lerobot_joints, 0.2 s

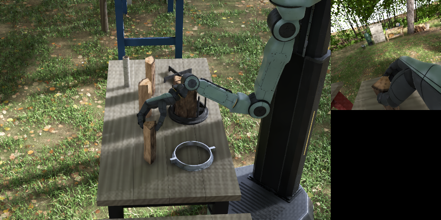R joints 44 3 117 24 -65 39, 568 -290 190, 69 33 -64, 43 -90 -1, 47, tips 19 22 149, 28 88 150, 5 88 150, -16 83 145. Torso joints 601. Base. Camera 1647 841 1412, -58 -56 -59, -69 72 0
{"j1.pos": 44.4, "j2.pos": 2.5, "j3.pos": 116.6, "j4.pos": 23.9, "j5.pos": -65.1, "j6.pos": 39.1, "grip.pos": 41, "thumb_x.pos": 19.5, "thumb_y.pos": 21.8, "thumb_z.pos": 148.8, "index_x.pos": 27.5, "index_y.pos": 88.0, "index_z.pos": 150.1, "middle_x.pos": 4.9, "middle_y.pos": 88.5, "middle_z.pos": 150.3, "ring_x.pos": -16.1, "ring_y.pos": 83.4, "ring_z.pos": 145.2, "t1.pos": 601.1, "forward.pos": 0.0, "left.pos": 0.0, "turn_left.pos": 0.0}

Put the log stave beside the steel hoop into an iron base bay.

{"j1.pos": 44.4, "j2.pos": 2.7, "j3.pos": 117.1, "j4.pos": 23.8, "j5.pos": -65.8, "j6.pos": 39.5, "grip.pos": 27, "thumb_x.pos": 22.4, "thumb_y.pos": 51.7, "thumb_z.pos": 141.8, "index_x.pos": 26.5, "index_y.pos": 71.5, "index_z.pos": 146.6, "middle_x.pos": 5.4, "middle_y.pos": 78.0, "middle_z.pos": 147.3, "ring_x.pos": -16.1, "ring_y.pos": 83.1, "ring_z.pos": 145.2, "t1.pos": 601.1, "forward.pos": 0.2, "left.pos": 0.0, "turn_left.pos": 0.0}
